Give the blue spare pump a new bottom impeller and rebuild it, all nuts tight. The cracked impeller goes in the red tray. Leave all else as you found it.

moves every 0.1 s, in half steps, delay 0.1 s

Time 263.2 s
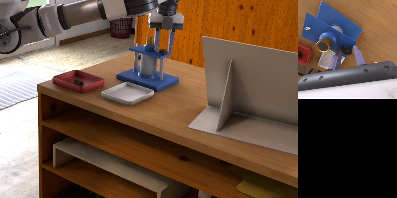C522 R526619658500600501598500521035e503560570

R489440538500410500500e497490538
R480458571500400500500e500504570
R473486599500398500500e501518598
R471512613500398500500e497528610
R471524615502398500500e489532612
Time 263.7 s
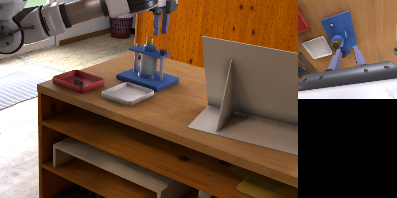C522 R522610673500600500556500583035e502561585

R469536613502398500500e481536609
R469542611502398500500e473538609
R471550609502398498500e465540607
R473556607502398498500e455542607
R473564603502398498500e445542604
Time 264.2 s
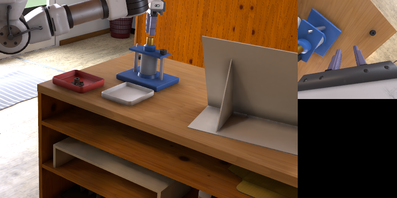C522 R513621706499600500455500589035e493573621

R475570597502398498500e435544600
R479576585502398498500e429548592
R484578570502402500500e432548578
R491564542502422500500e451538547
R497546518502448498500
